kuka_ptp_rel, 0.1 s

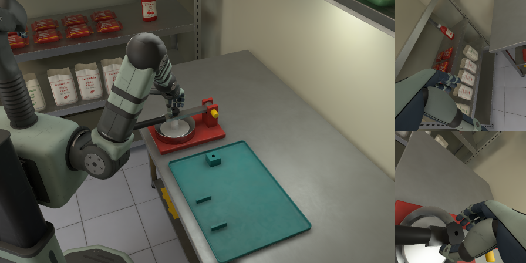R joints 166 20 3 129 13 0 -17, 466 -239 130, 0 0 -100, 100 8 0, 48, tips 13 9 104, 18 70 105, 3 70 105, -10 70 103. L joints 168 -14 -59 106 -61 -33 1, 429 342 321, 0 0 -100, -100 0 0, 81, tips 13 10 103, 18 -89 104, 3 -89 105, -11 -90 102. Torso joints 597. Base. Camera -524 -677 915, 73 26 -64, 33 -95 -1

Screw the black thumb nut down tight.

R: PTP_REL {A1 -0.77, A2 3.00, A3 -1.65, A4 -3.13, A5 -4.36, A6 -6.80, A7 -12.01}
